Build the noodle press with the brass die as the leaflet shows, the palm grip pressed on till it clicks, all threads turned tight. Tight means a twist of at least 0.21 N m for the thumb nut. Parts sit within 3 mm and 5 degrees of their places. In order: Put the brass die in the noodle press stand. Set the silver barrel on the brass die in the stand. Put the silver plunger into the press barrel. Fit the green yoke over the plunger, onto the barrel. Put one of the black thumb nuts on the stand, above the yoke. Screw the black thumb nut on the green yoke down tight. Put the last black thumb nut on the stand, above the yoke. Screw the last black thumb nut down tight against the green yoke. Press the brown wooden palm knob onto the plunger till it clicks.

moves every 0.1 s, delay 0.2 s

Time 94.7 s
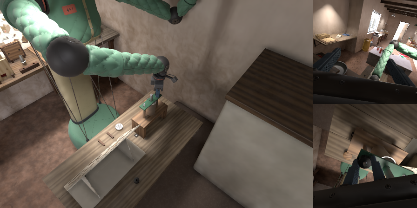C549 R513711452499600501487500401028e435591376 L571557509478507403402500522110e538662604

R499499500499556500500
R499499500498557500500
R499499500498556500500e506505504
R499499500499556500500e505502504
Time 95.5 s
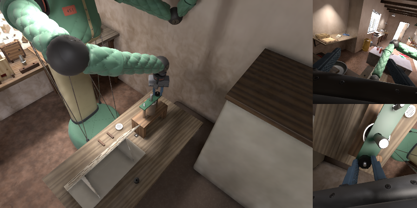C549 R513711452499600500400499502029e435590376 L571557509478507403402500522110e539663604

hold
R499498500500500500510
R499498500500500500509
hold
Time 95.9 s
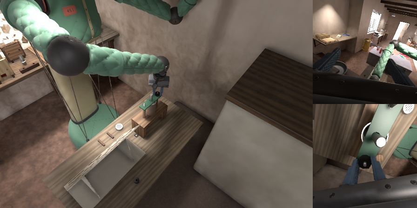C549 R513711452499600500400499506029e435590376 L571557509478507403402500522110e539662604

hold
R498499499
hold
hold
hold
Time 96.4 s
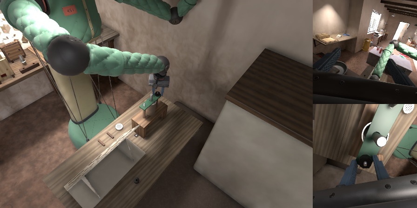C549 R513711452499600500400499506038e435590376 L571557509478507403402500522110e539662604

hold
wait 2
R498489500
R498478500
R498466500500498499500
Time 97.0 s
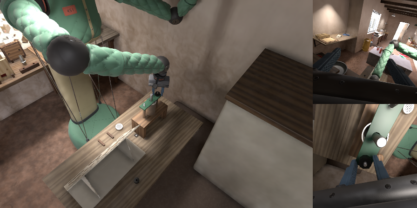C549 R513711452499600500400499506038e435590376 L571557509478507403402500522110e539662604

R498460498500496500500
R495462487500494500500
R493471474500494500503e482488487
R489482459500493500500e475494481
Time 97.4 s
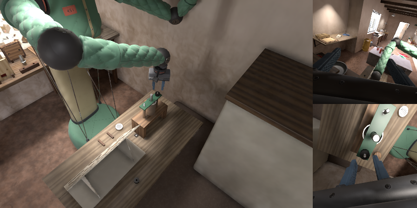C549 R513697452499600500400499502038e432583374 L571557509478507403402500522110e539662604

R488489449500493500500e470498478
R486496444500493500500e469505478
R487497444500493500500e469507479
R487498446500493500500e470506481
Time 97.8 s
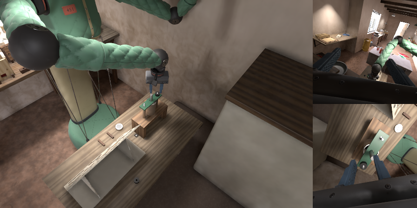C549 R508691434500600500400500492041e420578366 L571557509478507403402500522110e538662604

R487498446500493500500e471506483
R487498446500494500500e471506484
R487498446499494500503
R487499444499493500500
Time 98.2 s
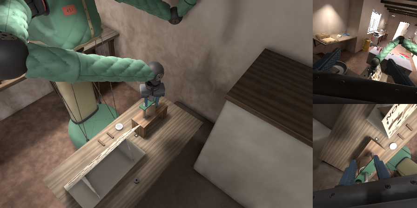C549 R503691411500600500402500482041e404578358 L571557509478507403402500522110e538662604

R487499446500493500500
R487499444500494500500
R486499445500494500500e478508491
R487499445500493499500e481507493
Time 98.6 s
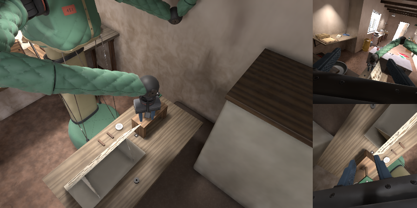C549 R498690388499600500404499472044e390580351 L571557509478507403402500522110e538662604

R487499445500493499503e483507494
R487505446499493500500
R487513448499492500504
R489527455500491500500
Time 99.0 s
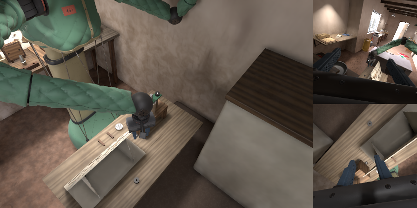C549 R492691366500600500407500463047e378582348 L571557509478507403402500522110e538663604

R491538464500491500500
R494546478500492500500
R496552489499492499500e520529503
R498555496499493499500
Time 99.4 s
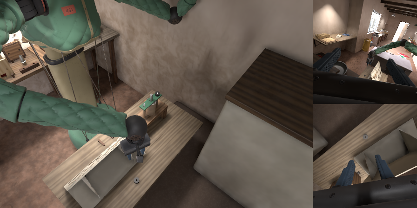C549 R488701350500600500412500453049e373590346 L571557509478507403402501522110e538663604

R499555499499493500503
R499553501500493500500
R498554501500493499500
R498555500500494499500e523539509
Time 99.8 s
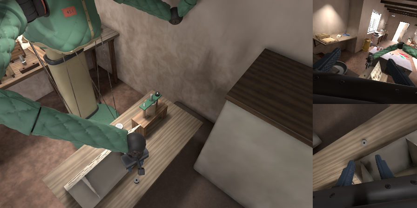C549 R488727347499600500418499443049e379601346 L571557509478507403402500522110e539663604

R498554500500494499500e526536511
R499546500500495499500e523534511
R499539500499496500500
R499528500
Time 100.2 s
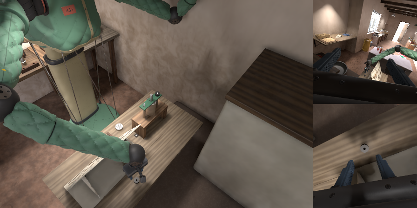C549 R488749347500600500424500436052e386614349 L571557509478507403402501522110e538662604

R499517500
R498508500
hold
hold
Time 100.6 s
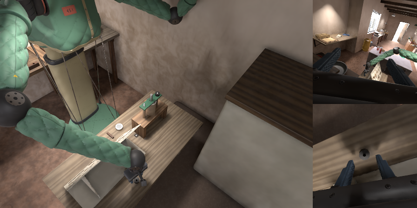C549 R488761347500600500425500434052e390622351 L571557509478507403402500522110e538663604

hold
R500504499
R501511498501499500500
R500515499
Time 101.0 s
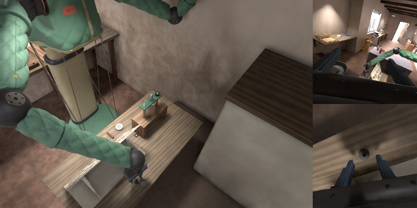C549 R488761347500600500425500434052e390623351 L571557509478507403402501522110e538663604

R500515499
R499513500
R499508500
R498504500
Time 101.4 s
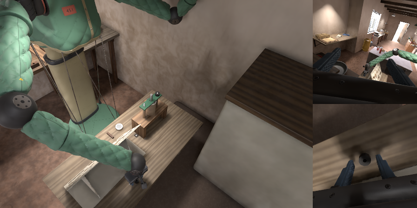C549 R488767346500600501426500433052e392628352 L571557509478507403402500522110e538663604

hold
hold
hold
R499499500500499500460
R499499500500499500460
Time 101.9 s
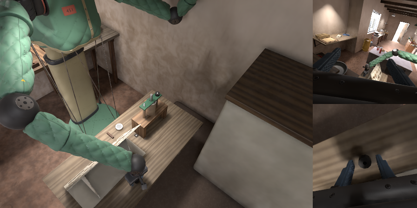C549 R488769346500600500426500433052e392630353 L571557509478507403402500522110e538663604

R499499500500500500460
R498498500500500499463
hold
R498498500500500500500
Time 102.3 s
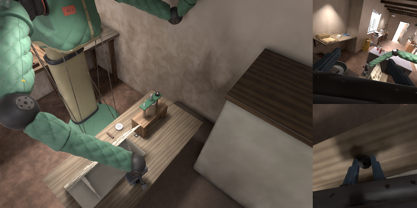C549 R489770346500600501426500432028e393630353 L571557509478507403402500522110e538663604

R499494500
R499486500
R499474502500497500500
R499465505500492500500
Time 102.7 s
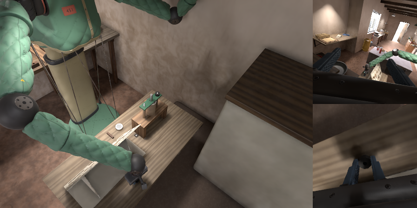C549 R488768346500600501426500432028e392629353 L571557509478507403402500522110e538663604

R499458507500486500500e498478496
R498457509500483500500e497478496
R499454511500481500500e496479496
R499457511500482500500e496482497
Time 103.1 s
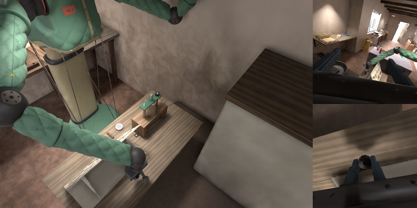C549 R488754348500600500437500423028e388621350 L571557509478507403402500522110e538663604

R499455510500481500500e499478498
R499456510501481500500
R499456510501482500500
R499455510500482500500
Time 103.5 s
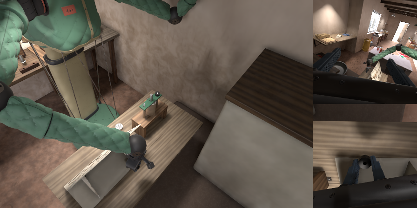C549 R489736353500600500460500408028e384609348 L571557509478507403402500522110e538663604

R498456511500481501500
R498458512500481501500
R499461515500482500500e501484501
R500464517500482500500e504484502
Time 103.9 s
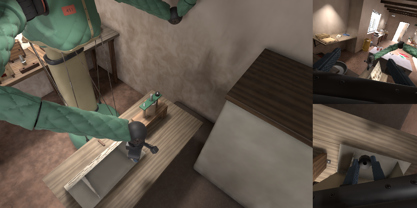C549 R489718357500600500486500401028e379599346 L571557509478507403402501522110e538663604

R499470520500481500500
R499474524501481500500
R499478528501481500500
R499482531500481500500
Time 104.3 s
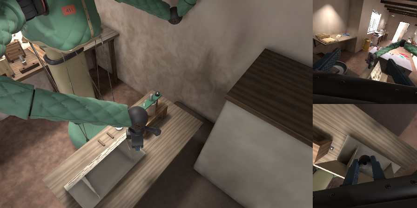C549 R489704365500600500513500401028e377591346 L571557509478507403402500522110e538663604

R499486535500481500500
R500491538500482500500e520496506
R500495542500482500500
R499497543500482500500
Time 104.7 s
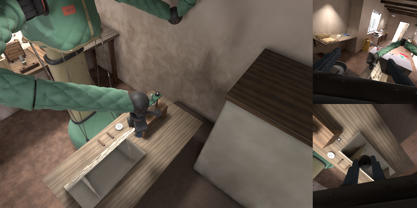C549 R490698379500600500539500408028e378588347 L571557509478507403402500522110e538663604

R499499544501481500500
R499499544501481500500
R499499544500482500500e527501509
R499499544500482500500e530500511
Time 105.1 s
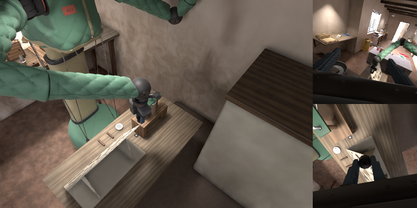C549 R491697397500600500563500422028e385586349 L571557509478507403402500522110e538663604

R500499545500481500500e531501512
R500500543500482500500e530505512
R499501539501484500500e528505512
R499503530501487500500
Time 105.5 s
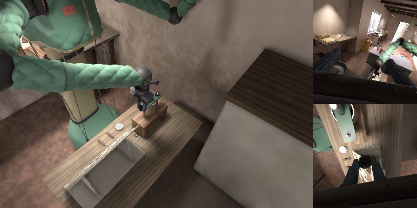C549 R492697415500600500581500441028e395585352 L571557509478507403402500522110e538662604

R500506519500492500500
R501508512
R500506505
R499502502
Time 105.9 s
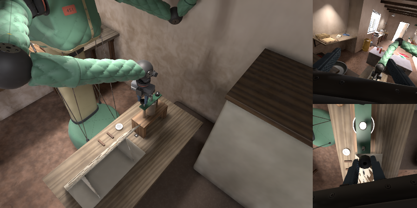C549 R492699427499600500589500455028e403586356 L571557509478507403402500522110e538662604

hold
hold
hold
R501502504
R503506507
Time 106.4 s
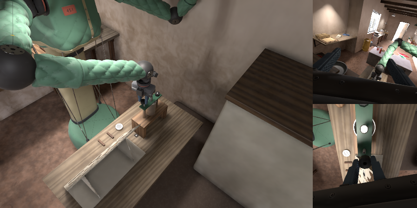C549 R493701428500600500589500455028e405587357 L571557509478507403402500522110e538662604

R503508507
R501506504
R499505502
R498505500
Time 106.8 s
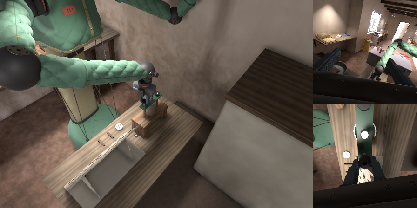C549 R494703430500600500589500455028e408589358 L571557509478507403402500522110e538662604

R498506500
R499505500
hold
R499500500
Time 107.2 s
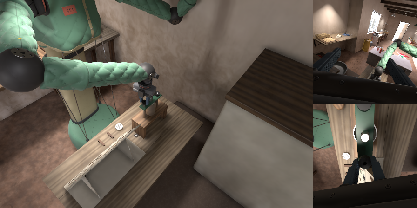C549 R494706430500600500589500455028e409591358 L571557509478507403402500522110e538662604

hold
hold
R498502500
R498505500
R499507500
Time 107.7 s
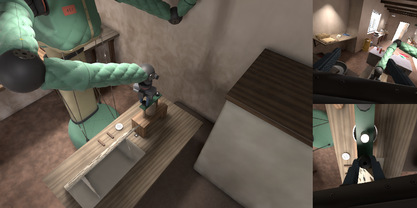C549 R494707430499600500589500455028e409591358 L571557509478507403402500522110e538662604

R499505500
R499503500
R499501500500504500500
R499500500500523500500e506505503
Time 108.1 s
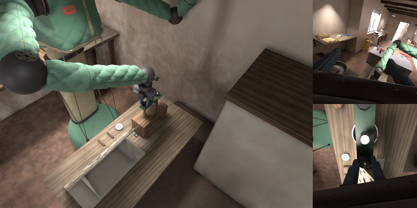C549 R494710430499600500589500455028e410593358 L571557509478507403402500522110e538662604

R499500500500543499500
R500500500500554499500e501509500
R500500500500556500500
R500500500500557500500e501512500
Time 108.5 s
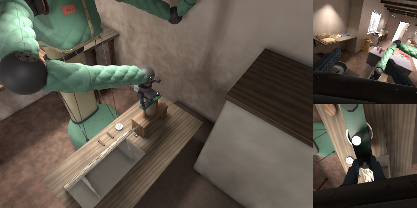C549 R494710430500600500571500430028e410594358 L571557509478507403402501522110e538662604

R500500500500558499500
R499500500499558499500e503510501
R499500499499557500500
R499500500500557500500e502511501
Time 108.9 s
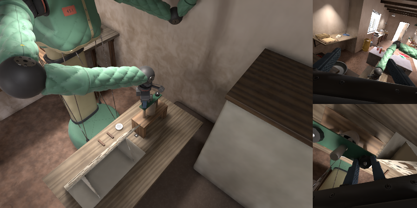C549 R494710430499600500497500400028e408597357 L571557509478507403402501522110e539663604

R499500499499557500500
R499500499499556500500e502511501
R499500499499557500500
R499500500499557500500e501510500
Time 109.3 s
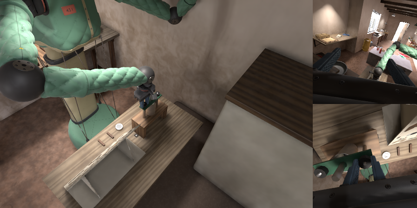C549 R494710430499600500425500433028e407600356 L571557509478507403402500522110e538663604

R499500500499557500500
R499500500499557500500e502511501
R499500500500553500500
R499500500500534500500
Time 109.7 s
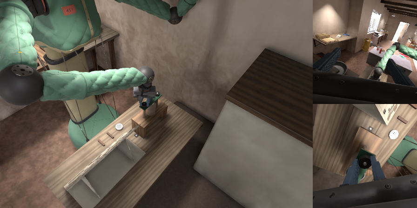C549 R494710430500600500400500508028e405603356 L571557509478507403402500522110e538662604

R499500500500514500500
hold
hold
R499500500500500500520
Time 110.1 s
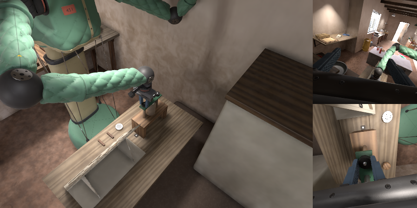C549 R494710430500600500417500556028e404606355 L571557509478507403402500522110e538662604

hold
hold
hold
R498498499500496500500e506498503
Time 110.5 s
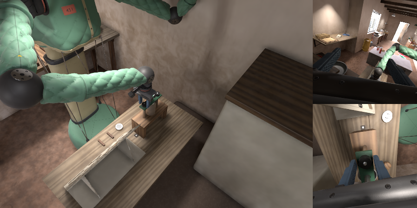C549 R494710430500600500417500556048e404606355 L571557509478507403402500522110e538662604

R498498499500478500500e508496504
R498498500500457500500
R499498500500446499500e507496504
R499498500500444499500
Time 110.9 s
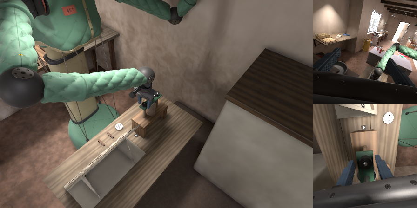C549 R494711430499600500411499546048e405604355 L571557509478507403402500522110e539663604

R498499500500444500500e509495505
R498499500500444500500
R499498500500444500500e509495505
R499499500500443500500
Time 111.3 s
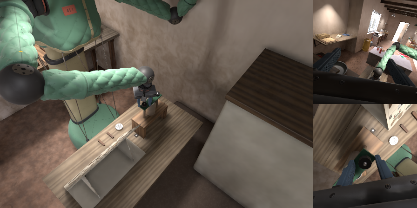C549 R494711430500600500405500469048e406601356 L571557509478507403402500522110e538663604

R499499500501444500500e507497504
R498499500501445500500
R498498500500444500500e506496503
R498498500500444500500
